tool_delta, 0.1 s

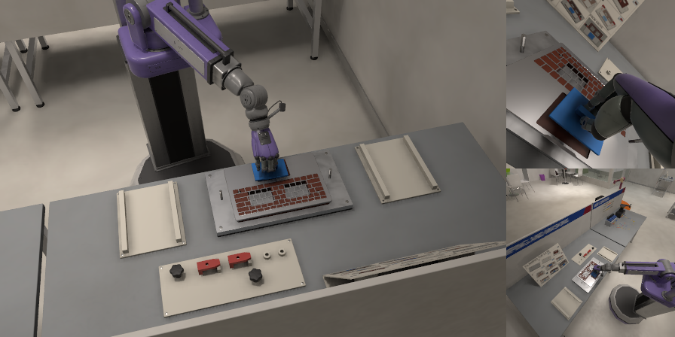R 6 1201 1028, 0 100 -1, 28 -1 -96, 8, tips 15 35 122, 20 59 122, 4 58 123, -12 56 119, -28 55 107. Base. Camera 1283, -3 76 65, 100 4 0

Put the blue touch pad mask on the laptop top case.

R509491505501501500492t499509497i500495499m501496498r500499500l500500500 B500500500
